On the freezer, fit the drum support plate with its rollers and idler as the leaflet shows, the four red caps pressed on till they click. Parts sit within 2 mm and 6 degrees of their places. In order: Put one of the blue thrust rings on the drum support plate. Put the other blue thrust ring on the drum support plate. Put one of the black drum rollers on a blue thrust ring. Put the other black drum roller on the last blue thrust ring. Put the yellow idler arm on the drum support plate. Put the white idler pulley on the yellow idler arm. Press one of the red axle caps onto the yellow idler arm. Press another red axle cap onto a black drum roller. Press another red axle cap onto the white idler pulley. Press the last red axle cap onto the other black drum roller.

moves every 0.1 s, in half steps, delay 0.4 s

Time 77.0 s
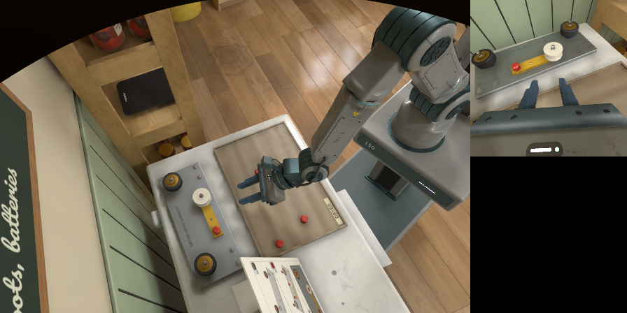C559 R490714343420560496495501600038e569599362

R527502540500508500500
R520502528500506500500
R513502518
hold
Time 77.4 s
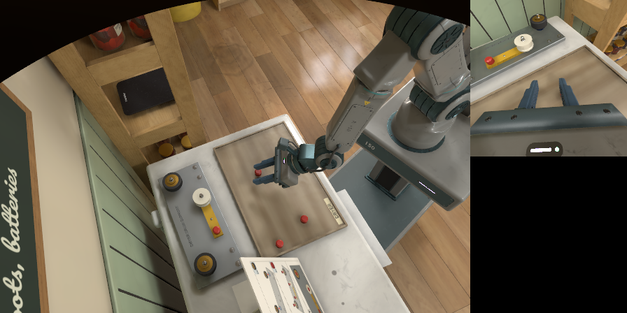C559 R501714359422562508510500599038e573595366

hold
hold
R495512502
R487526506
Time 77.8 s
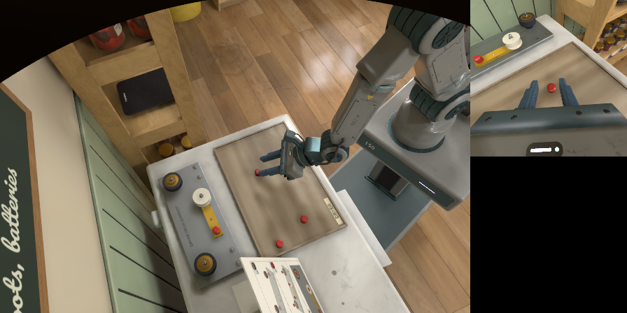C559 R504715363422562510513500599038e574594368

R483538506
R484542503
R488534503
R495524502
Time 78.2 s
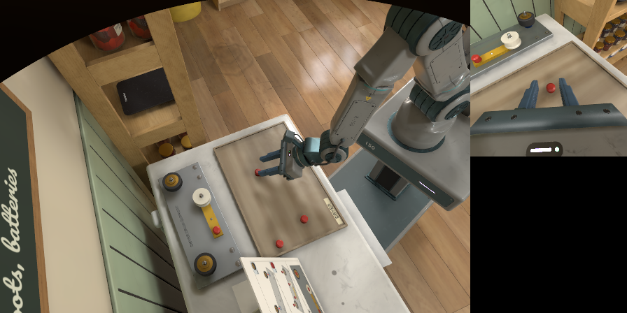C559 R503717364422562510513500599038e571596367

R498512501
hold
hold
R500500500500500500462
